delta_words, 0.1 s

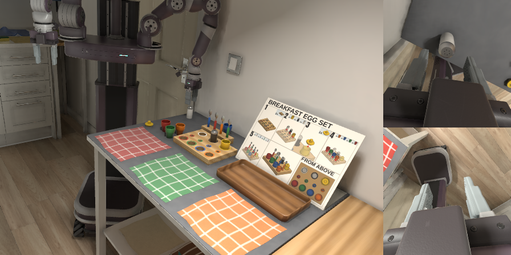R -570 357 1298, 1 100 0, -100 1 -6, 55. L 61 571 1601, 0 100 0, -49 -1 -87, 60. Base. Camera 1474, 5 42 91, 99 -11 0

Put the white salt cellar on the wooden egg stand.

R right 0 tipaway 0 L right 1 down 9 tipaway 0 close 4 B500500500
